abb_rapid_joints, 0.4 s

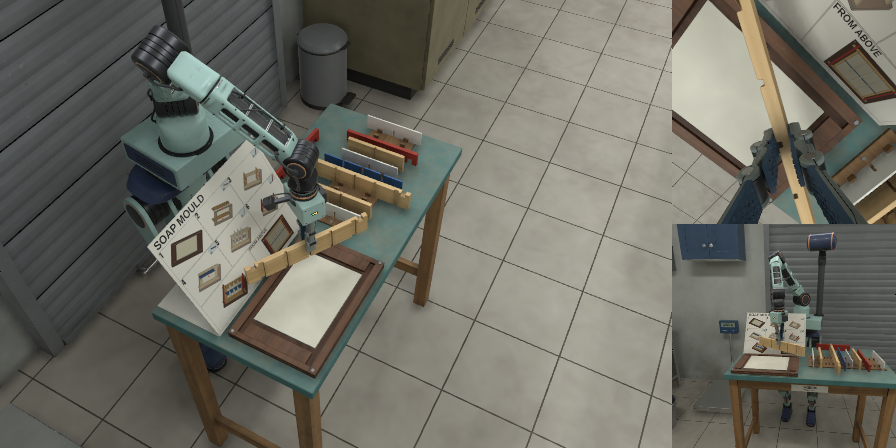R joints 44 36 48 109 -33 50 -46, 490 -49 140, 0 2 -100, -92 39 1, 13. Torso joints 389. Base. Camera 1171 -824 1395, -40 52 -76, 80 60 -1
MoveAbsJ [44.3,36.4,48.4,108.7,-33.4,50.5,-46.2], vmax, fine, tool0;
g_MoveTo 13.5;
Set_torso [388.8];
Set_base [0.0,0.0,0.0];

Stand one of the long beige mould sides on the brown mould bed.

MoveAbsJ [58.0,37.7,53.4,114.2,-39.8,49.1,-78.1], vmax, fine, tool0;
g_MoveTo 0.1;
Set_base [0.0,0.2,0.0];
